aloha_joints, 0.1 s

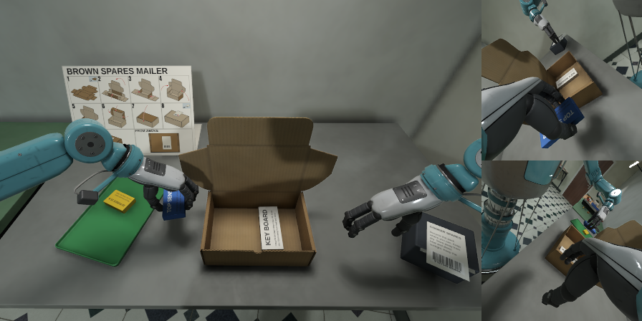R joints 51 72 -53 112 107 -67 -60, 382 -275 942, 0 0 -100, 2 100 0, 76, tips 15 1 125, 21 93 125, 4 93 126. L joints 68 50 -70 105 92 -60 -35, 452 152 933, 0 0 -100, -16 99 0, 45, tips 15 -16 124, 21 -76 125, 4 -76 125. Torso joints 322. Base. Head 0 45. Camera 144 0 1380, 71 0 -70, 0 -100 0
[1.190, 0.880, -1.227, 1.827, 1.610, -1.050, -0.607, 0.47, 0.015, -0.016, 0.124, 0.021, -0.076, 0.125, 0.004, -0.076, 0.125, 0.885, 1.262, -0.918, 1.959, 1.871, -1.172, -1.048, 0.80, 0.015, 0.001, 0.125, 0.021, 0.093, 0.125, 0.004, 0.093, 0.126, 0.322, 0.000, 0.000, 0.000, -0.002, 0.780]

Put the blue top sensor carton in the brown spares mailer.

[1.233, 0.754, -1.279, 1.814, 1.574, -1.056, -0.563, 0.32, 0.016, -0.023, 0.124, 0.021, -0.072, 0.124, 0.004, -0.072, 0.124, 0.885, 1.263, -0.917, 1.961, 1.872, -1.172, -1.048, 0.79, 0.015, 0.002, 0.125, 0.021, 0.093, 0.125, 0.004, 0.093, 0.126, 0.321, 0.000, 0.000, 0.000, 0.000, 0.780]
